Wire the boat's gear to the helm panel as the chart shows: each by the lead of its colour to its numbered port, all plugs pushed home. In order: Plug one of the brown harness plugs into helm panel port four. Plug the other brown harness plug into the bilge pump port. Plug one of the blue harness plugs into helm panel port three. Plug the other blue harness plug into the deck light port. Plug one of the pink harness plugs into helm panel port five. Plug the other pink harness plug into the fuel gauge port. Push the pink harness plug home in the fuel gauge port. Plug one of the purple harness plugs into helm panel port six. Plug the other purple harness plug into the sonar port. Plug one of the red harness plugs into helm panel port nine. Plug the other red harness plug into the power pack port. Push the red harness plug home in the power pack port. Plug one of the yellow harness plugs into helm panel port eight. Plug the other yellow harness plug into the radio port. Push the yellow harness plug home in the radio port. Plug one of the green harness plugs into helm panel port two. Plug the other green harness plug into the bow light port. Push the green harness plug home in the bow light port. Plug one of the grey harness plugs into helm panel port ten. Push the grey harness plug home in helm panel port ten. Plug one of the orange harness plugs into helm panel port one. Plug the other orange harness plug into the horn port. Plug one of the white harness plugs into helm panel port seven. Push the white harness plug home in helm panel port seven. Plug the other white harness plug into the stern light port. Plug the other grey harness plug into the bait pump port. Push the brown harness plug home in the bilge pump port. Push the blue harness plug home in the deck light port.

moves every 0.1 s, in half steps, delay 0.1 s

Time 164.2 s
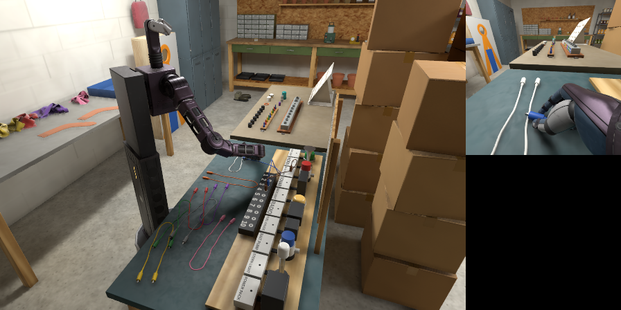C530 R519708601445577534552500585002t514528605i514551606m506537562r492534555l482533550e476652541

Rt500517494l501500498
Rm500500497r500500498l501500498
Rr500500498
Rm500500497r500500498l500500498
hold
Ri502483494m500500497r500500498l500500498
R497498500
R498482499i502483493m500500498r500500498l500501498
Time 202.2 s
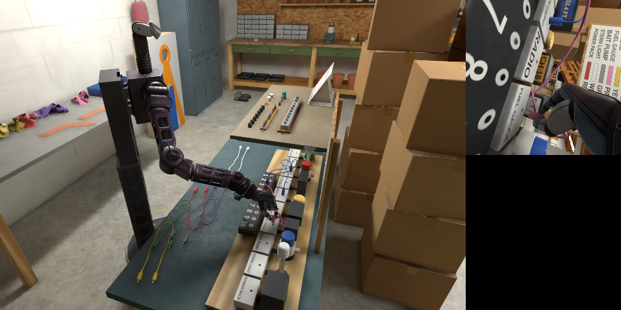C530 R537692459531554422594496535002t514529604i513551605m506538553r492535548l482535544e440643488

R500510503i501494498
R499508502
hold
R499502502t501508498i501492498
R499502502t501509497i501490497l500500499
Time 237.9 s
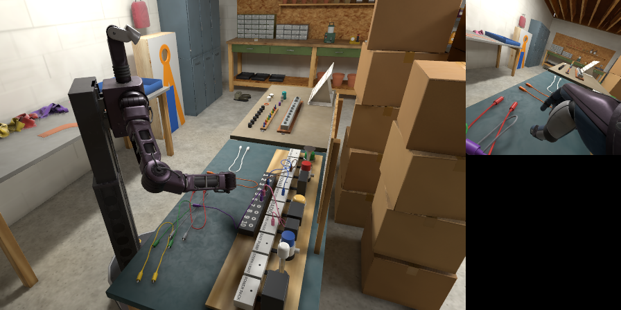C530 R480688503458586527527483595017t513518605i513561605m505536562r492534556l482533550e437632449

R483496461484516540500e515460489
R488496469488514531500e513470492
R492496480492510519500e506480495
R496498492496504509500
R498498499
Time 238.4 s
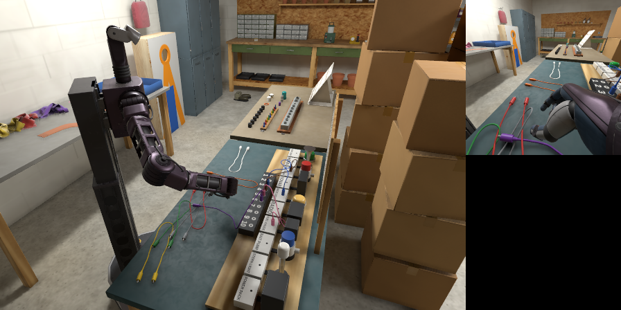C530 R477687496441577525539500592017t513518605i513561605m505536562r492534556l482533550e440625447

R499500502
hold
Rt500501500
R485514504498496499500t500504499i500497500
R464536506498488499500t501509498i501492499m500500499r500500498l500500499
R444554509500480500500t500499500i500499500m500500501r499500500l500499500
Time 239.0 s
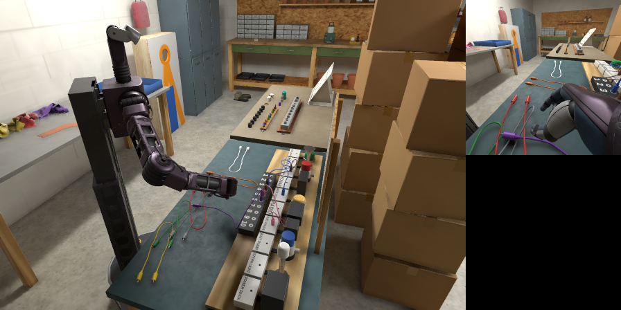C530 R474690496440577522535500594012t513522604i513558605m505536562r492534555l482533550e439627447

R437562512500474500500
R441560510500474500500r500500501l500500501
R453552508500480500500t500500501i499500500
R464542506498490499500t500505500i499496500
R477534505498496499500t500506500
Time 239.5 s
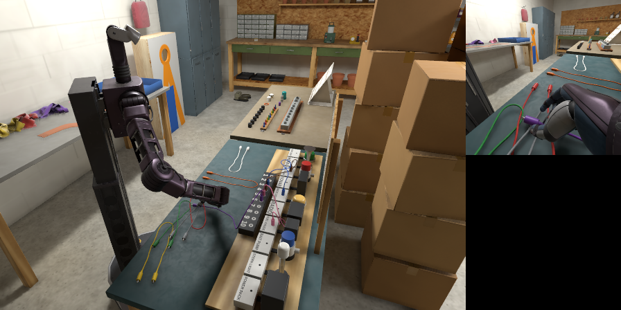C530 R461705498437577512518500598014t513521605i513558605m505536563r492534556l482533550e436635450

R488520504t500506499i500496500
R496508502t500505500i500495500
Rt500504500
Rt500504500i501495500
Rt500505500i501495500
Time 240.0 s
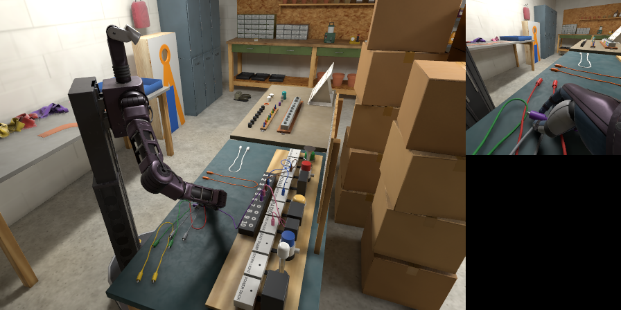C530 R459707498437577511518500598004t513527605i513552605m505536563r492534556l482533550e436636451

Rt500502500i500498500
Rt500509497i501491497m500500499r500500499l500500499
Rt501516494i502484494m500500497r500500497l500500498
Rt502519493i503482493l501500498
Rm500500497l501500498
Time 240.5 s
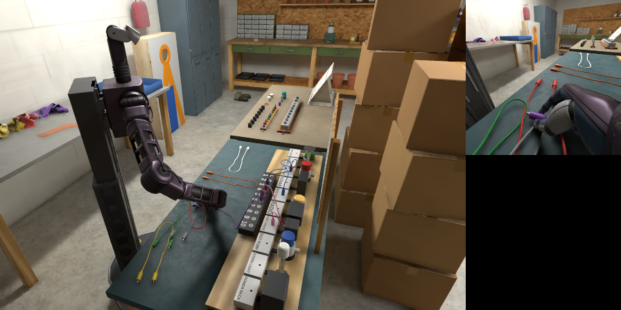C530 R459707498437577511518500598001t512529604i513550605m505536561r492534553l482533549e436636450

Rm500500497r500500498l501500498
Rr500500498
R500488503m500500497r500500498l500500498
R502470504
R513446506499502494500m500500497r500500498l500500498
R526428509498504486500
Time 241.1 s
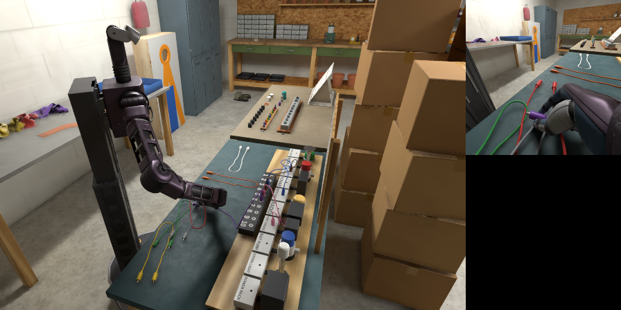C530 R460703498437577511518500598001t513529605i513550605m505537556r492534551l482533546e436632448

R544422514495508477500
R561424521495510469500m500501498r500501498l500501499
R574440528493512465500
R580458530491512464500e517476500
R580472530491512464500
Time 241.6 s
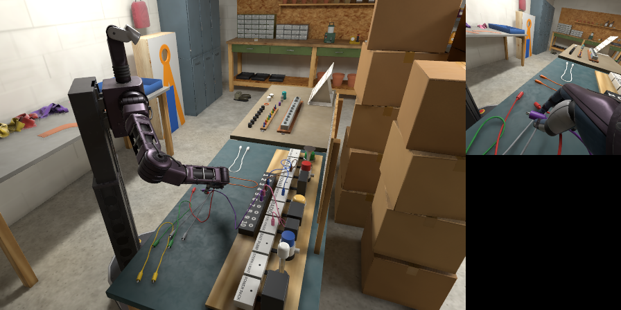C530 R475686503459590510525501597002t513529605i513550605m505538553r492534548l482534544e439620444

R579480527491512464500m500500499r499501499l500501499
R576486527489514463500
R574488528488512465500
R572488529487512464500
R571488528487512464500
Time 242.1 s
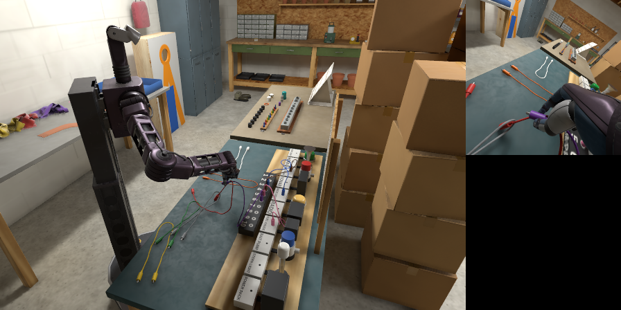C530 R496682509489599504536500593002t513529605i513550605m505538552r491535547l482535543e443623448

R569488527486512465500
R570490525486512465500
R571490528484512464500
R571490528483512466500
R571490528483512466500
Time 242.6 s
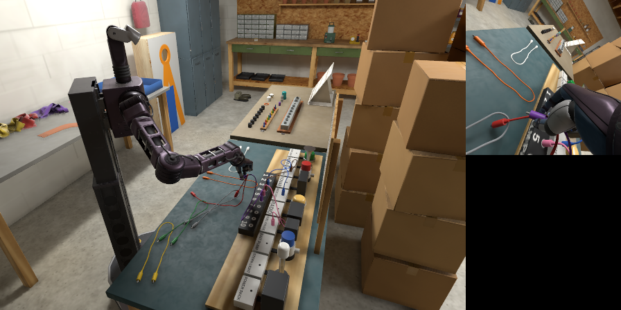C530 R515680515519598491545500589002t513529605i513550605m505538552r491535547l482535543e449631456

R574492528480514466500
R574492528480514466500
R577490530480512466500
R577492530479512468500
R581492531478512469500
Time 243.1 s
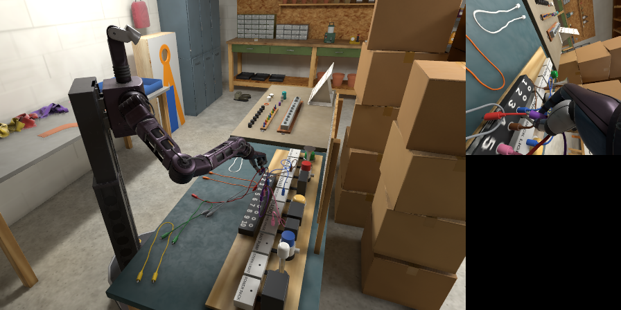C530 R536677521543586472555499584002t513529605i513550605m505538552r491535547l482535543e457640470

R586498532478512469500
R590510532478512469500
R580530530478510472500
R563550525482508477500
R539556518488504486500
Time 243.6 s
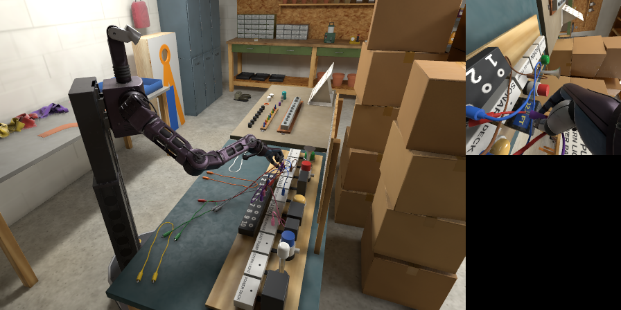C530 R560680528559564452564499577002t513529605i513550605m505538552r491535547l482535543e465645493

R519552508
R507538505497500498500
R502522501
hold
hold
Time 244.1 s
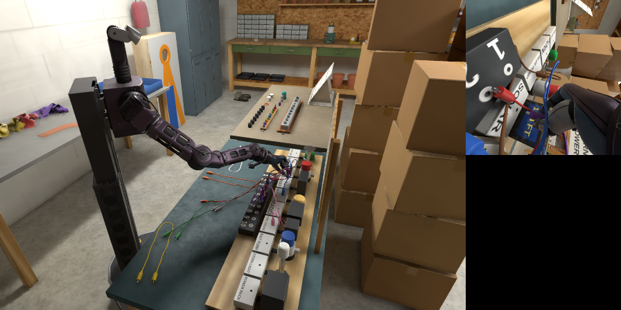C530 R563689529561561449564500577002t513529605i513550605m505538552r491535547l482535543e466647500

hold
hold
hold
hold
R496498499
